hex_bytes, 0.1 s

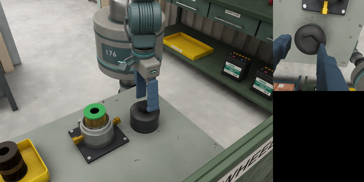R 21 467 566, 0 100 1, -43 0 90, 63. Base. Camera 567, 1 62 78, 100 -1 0

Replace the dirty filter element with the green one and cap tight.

8057EC8477F57FF800673800800800
